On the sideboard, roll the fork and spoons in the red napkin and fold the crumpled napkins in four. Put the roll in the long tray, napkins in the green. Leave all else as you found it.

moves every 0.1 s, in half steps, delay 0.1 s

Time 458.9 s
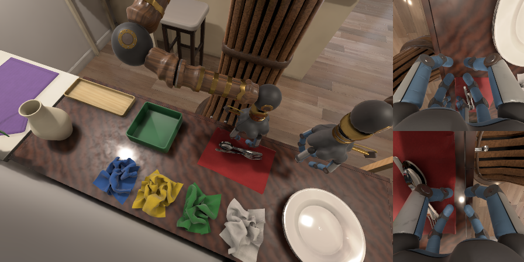C561 R561680345502600505594496534044t500469678i532500679m500533679r469500678e462585367 L613663314500600500533500406040t500530678i530500679m500470679r471500678e710580347

R497488503t500495501i501500500m500501500r494500501 L493500506t500502500i502500500m500498500r498500500
R493474504t500498501r498500501 L490502509498498499500
R487462507t500498500i503500500m500503500r499500500 L484504512497496497500t500503500i503500500m500497500r496500500
R476468512498502500500i503500500 L479506515499494496500
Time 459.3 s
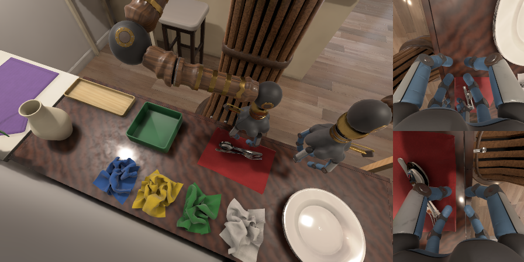C561 R560677345502600505594496533049t500465680i533500679m500533679r464500680e461583367 L611664315501600499535499406044t500532678i531500679m500469678r469500678e710581347

R463480517499504502500t500499499 L477508514499494496500t500503500i504500500m500497500r496500500e475526491
R451490520501504504500t500497500i504500500m500504500r497500500 L473510517499494496500m500497500
R447494521501504504500t500498500i502500500m500502500r498500500 L471510517497494497500t500503500i504500500m500496500r496500500
R447498521499502504500t500496500i505500500m500505500r495500500 L471510517497494497500t500503500
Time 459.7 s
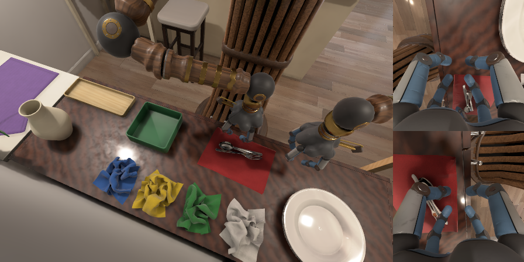C561 R551673348501600505595498531055t500462679i537500679m500537679r463500679e454580370 L606666318503600499539498408050t500535678i535500679m500465678r465500678e704586345

R448498522499502504500t500498500i502500500m500502500r498500500e465482518 L473510517499494496500t500504500i503500500m500497500r496500500
R448498522499504504500t500495500i506500500m500506500r495500500 L475510516499494496500t500504500i503500500m500497500
R447498521499504506500t500498500i502500500m500502500r498500500 L473512515497494497500i504500500m500496500r497500500
R447498521499504506500t500495500i506500500m500506500r494500500 L469522516t500503500i504500500m500496500r496500500
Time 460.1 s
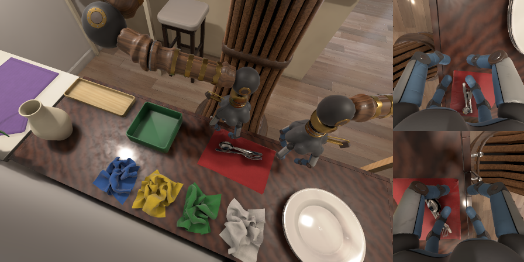C561 R540672353498600504596501528064t500458679i541500679m500542679r459500679e445577376 L600669321506600498543495410058t500539678i539500679m500462678r461500678e698591342

R449498520499504504500t500498500i502500500m500502500r498500500 L467530518
R454506515t500495500i505500500m500505500r495500500 L478532511
R465518508500502502500 L487532507
R478526501 L495524503
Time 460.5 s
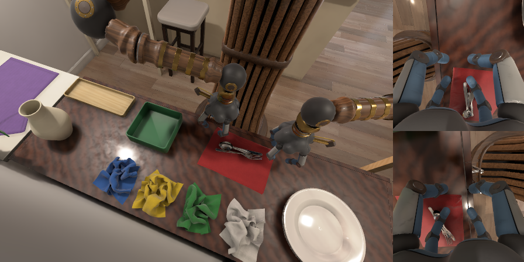C561 R529673356495600503596504526072t500454679i546500679m500546679r454500679e437574382 L594676323507600497544495410064t500542678i542500679m500458679r458500678e692595341

R487530499 L500514502
R494522499 L502508501
R498512500 L500506502
R500508502 L499506502
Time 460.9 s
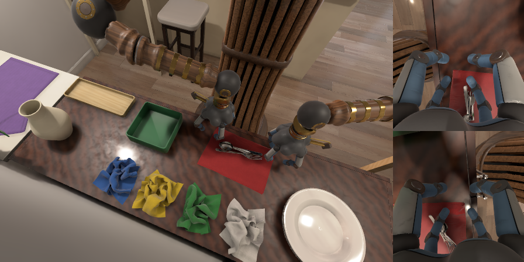C561 R526679356495600504597504526076t500452679i547500679m500548679r452500679e437576384 L594679323507600497544495410064t500542678i542500679m500458679r458500678e692597341

R500506502 L499504502
R499504502
R499502502 L500500502
hold
Rr499500500
